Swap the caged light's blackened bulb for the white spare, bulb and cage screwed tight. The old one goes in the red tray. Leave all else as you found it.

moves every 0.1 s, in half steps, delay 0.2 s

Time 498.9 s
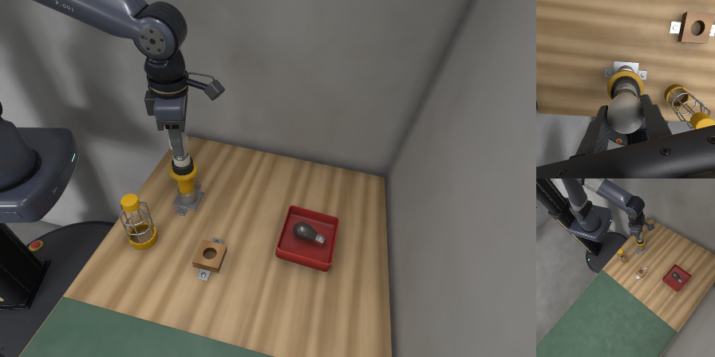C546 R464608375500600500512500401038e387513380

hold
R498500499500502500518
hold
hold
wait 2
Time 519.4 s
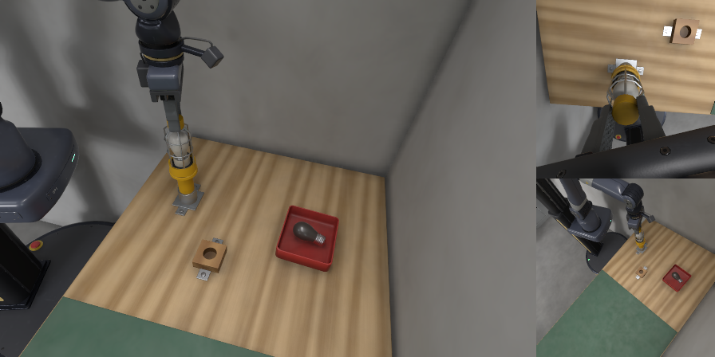C546 R464593375500600500511500401030e382511381

R498500499500500500511
hold
hold
hold
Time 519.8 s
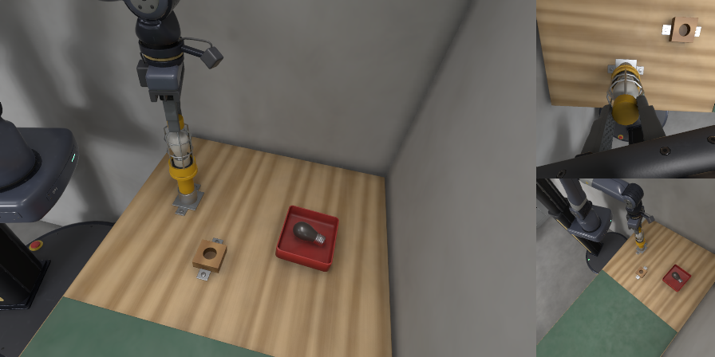C546 R464594375500600500510500401034e382511381

R498498499500494500500
R498498499500472500500
R498498499500444500500
R498500499500422500500
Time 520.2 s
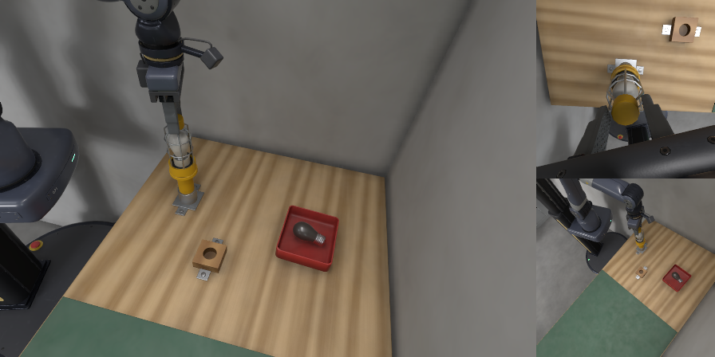C546 R464594375500600500515500401041e382511381

R498500499500410500500
R500500500500406500500
R500498500500404500500
R498498499500402500500
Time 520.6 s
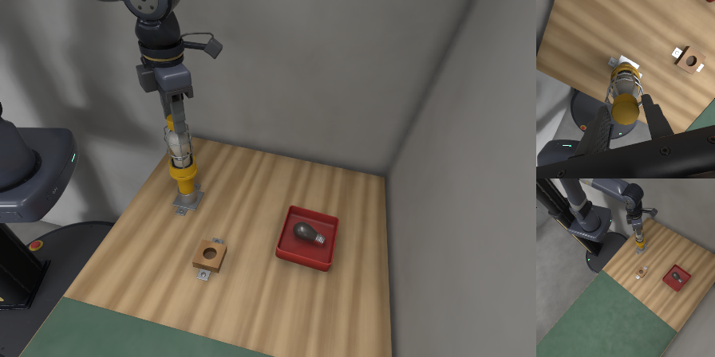C546 R464594375500600500568500427041e382511381

R498500499500406500500
R498500499500416500500
R498500499500430500500
R498498499500460500500
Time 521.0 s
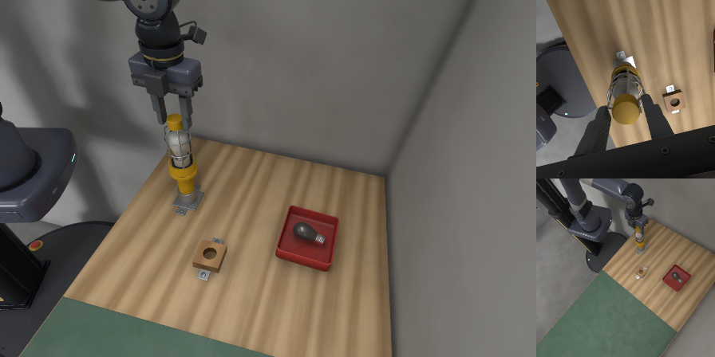C546 R464594375500600500599500490041e382511381

hold
hold
R500500500500502500460
hold
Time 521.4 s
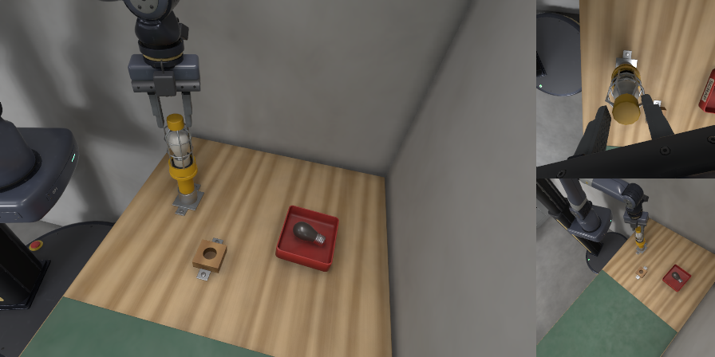C546 R464594375500600500599500515041e382511381

hold
hold
R498498499500504500500
R498498499500526500500
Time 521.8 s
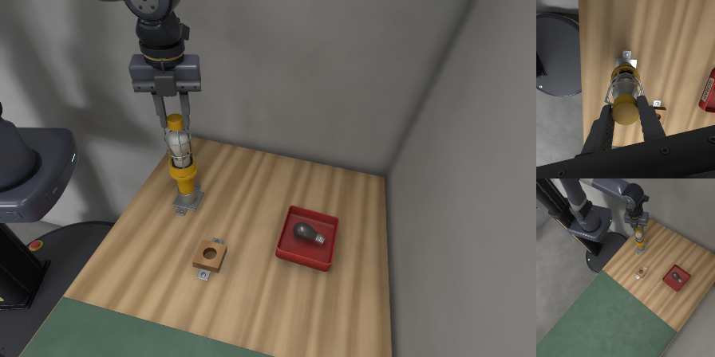C546 R464594375500600500599500514030e382511381

R498498499500550500500
R498498499500560500500
R498498499500560500500
R498498499500558500500
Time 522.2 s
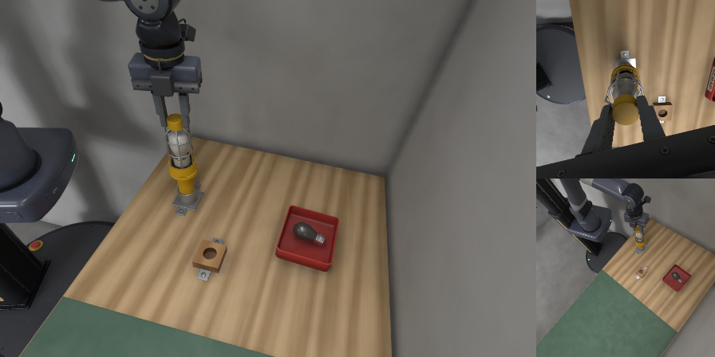C546 R464594375500600500600500495030e382511381

R498498499500560500500
R498498499500564500500
R498498499500564500500
R498498499500556500500
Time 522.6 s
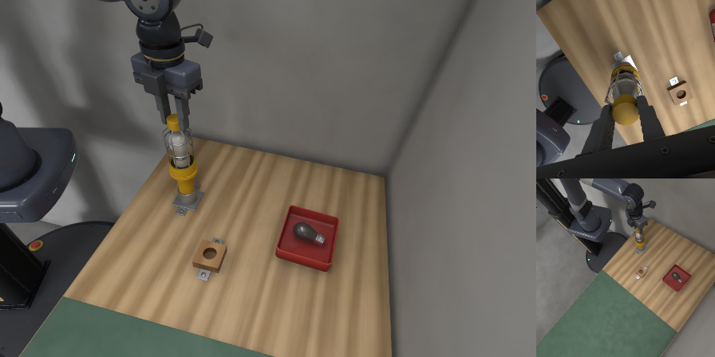C546 R464594375500600500588500452030e382511381

R498498499500544500500
R498500499500526500500
hold
hold
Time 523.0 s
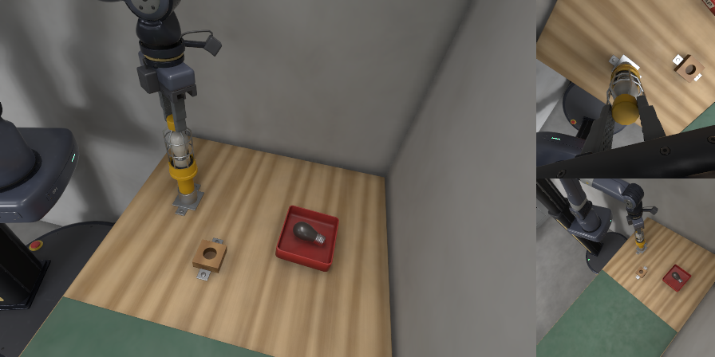C546 R464594375500600500563500422031e382511381

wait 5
R498500499500502500520
hold
hold
hold
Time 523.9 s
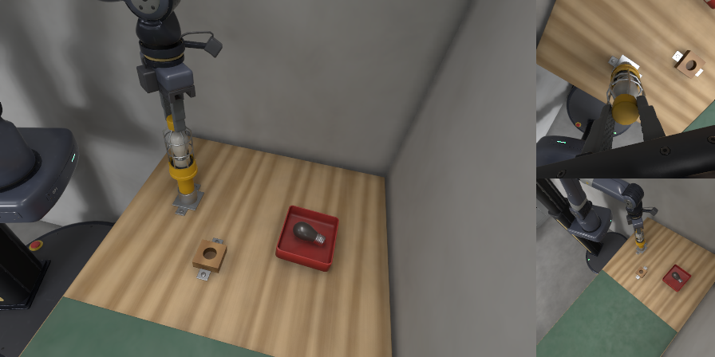C546 R464594375500600500560500420033e382511381

R500500500
hold
R498490499501500498530
R498476499
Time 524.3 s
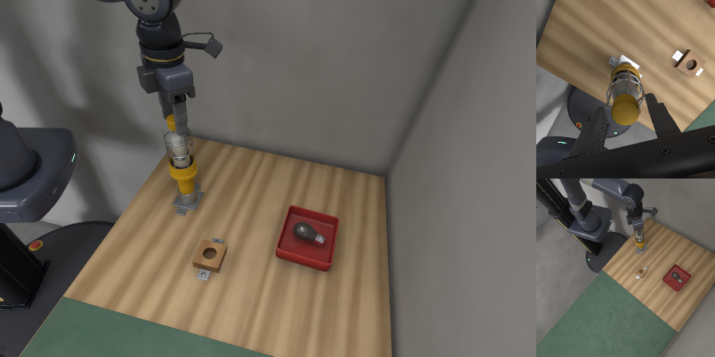C546 R464594375500600500559500419050e382511381

R496460500
R490448501
R477444500
R461444502
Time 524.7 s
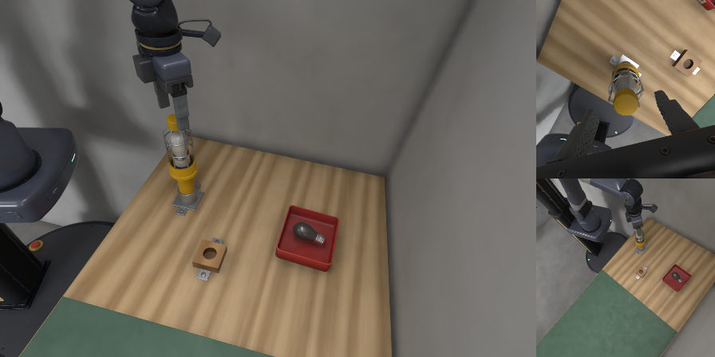C546 R463588375500600500559500419078e381510381

R458452503
R464466501
R477482500
R488494500
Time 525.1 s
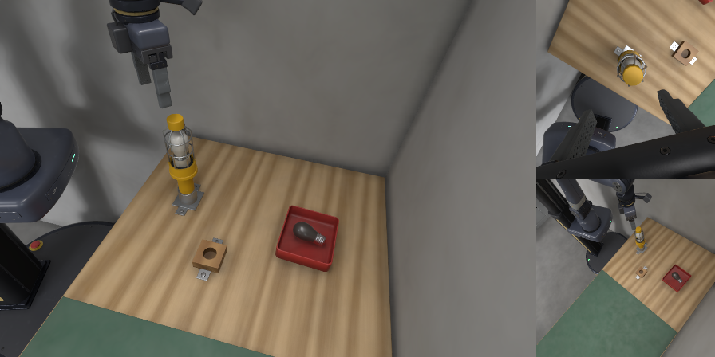C546 R456576376501600500559500419080e372508381

hold
R500500500
hold
hold
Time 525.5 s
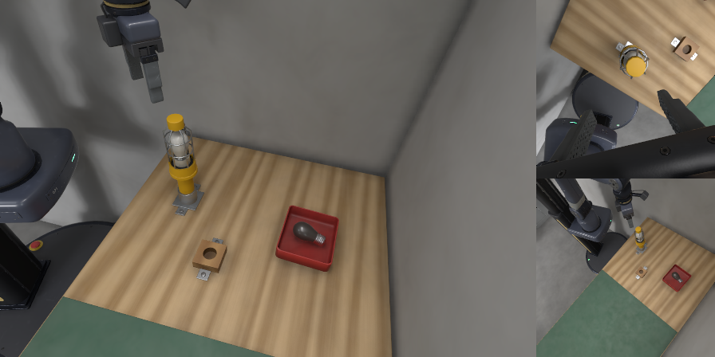C546 R453575376500600500559500419080e369507382

hold
hold
hold
hold
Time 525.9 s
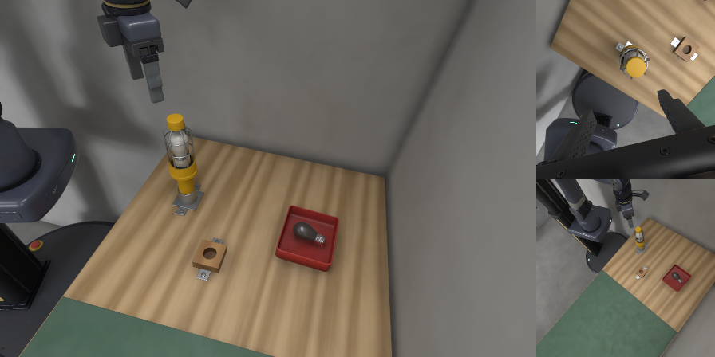C546 R454575376500600500559500419080e369507382

hold
hold
hold
hold
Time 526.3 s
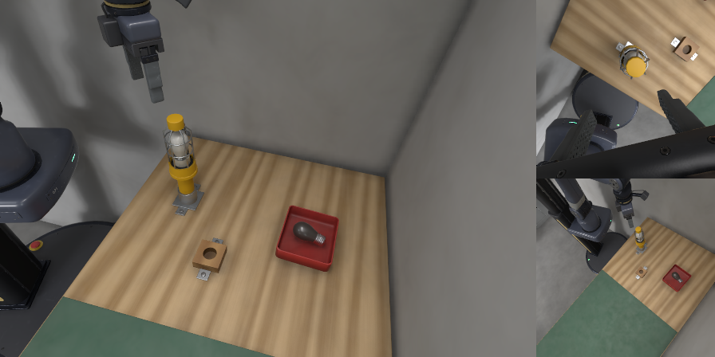C546 R454575376500600500559500419080e369507382

done
